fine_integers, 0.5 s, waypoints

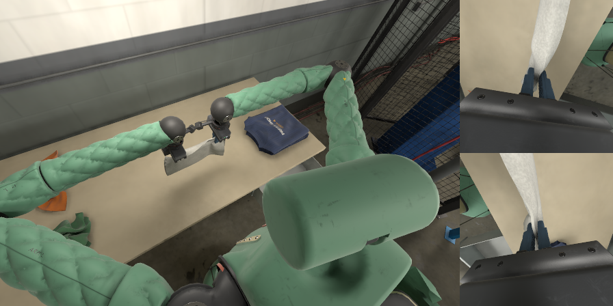R 592 -109 1094, 17 0 -99, 99 1 17, 8. L 592 82 1094, 17 0 -99, -99 0 -17, 11. Base. Camera 108 204 1828, 44 -37 -82, -54 -84 9
59230,-10910,109422,21280,21437,1800,780,59152,8236,109366,-21367,21291,-1812,1124,0,0,0

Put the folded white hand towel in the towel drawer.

59273,-11112,109364,21293,21302,1810,626,59187,8152,109331,-21306,21275,-1810,588,1,11,-1827
